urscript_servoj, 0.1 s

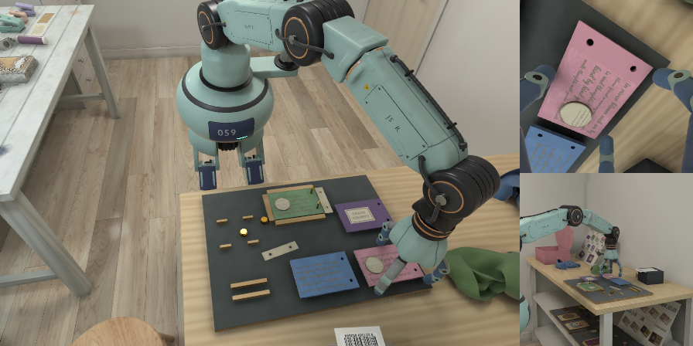R joints -22 60 45 -3 67 22, 613 259 39, -1 0 -100, 100 2 -1, 108, tips 0 -65 147, 52 31 147, -53 31 147. Torso joints 260. Base. Camera 848 -93 615, -68 16 -72, 19 98 4
servoj([-0.3870, 1.0425, 0.7881, -0.0595, 1.1779, 0.3846])
rq_move(61)
set_thumb([0.000, -0.065, 0.147])
set_index([0.052, 0.031, 0.147])
set_middle([-0.053, 0.031, 0.147])
set_torso([0.260])
set_base([0.000, 0.000, 0.0000])

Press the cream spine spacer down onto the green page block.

rq_move(64)
set_thumb([0.000, -0.061, 0.147])
